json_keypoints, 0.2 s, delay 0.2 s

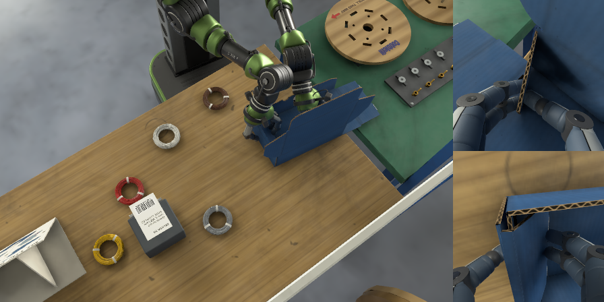R 647 -74 34, 16 16 -97, -2 99 16, 38, tips 0 -28 144, 12 29 146, -12 26 146. L 704 118 26, 55 41 -73, 60 -80 0, 0, tips 0 1 142, 12 -12 145, -12 -14 146. Base. Camera 1121 -449 1217, -36 19 -91, 45 89 0
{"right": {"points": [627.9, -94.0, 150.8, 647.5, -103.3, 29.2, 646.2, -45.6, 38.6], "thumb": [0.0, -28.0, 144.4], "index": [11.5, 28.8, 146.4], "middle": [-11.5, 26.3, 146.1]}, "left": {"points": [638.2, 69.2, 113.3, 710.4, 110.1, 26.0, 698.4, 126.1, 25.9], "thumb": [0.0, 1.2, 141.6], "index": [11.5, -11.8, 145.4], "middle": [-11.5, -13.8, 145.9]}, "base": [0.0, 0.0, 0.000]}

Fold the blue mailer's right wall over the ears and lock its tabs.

{"right": {"points": [628.1, -98.3, 147.8, 648.0, -99.4, 27.8, 647.1, -59.7, 34.0], "thumb": [0.0, -17.3, 142.5], "index": [11.5, 20.2, 145.4], "middle": [-11.5, 17.9, 145.0]}, "left": {"points": [633.4, 72.8, 95.7, 703.9, 113.5, 7.0, 691.8, 129.5, 6.9], "thumb": [0.0, -19.8, 127.6], "index": [11.5, 8.2, 135.4], "middle": [-11.5, 10.2, 134.9]}, "base": [0.0, 0.1, 0.000]}
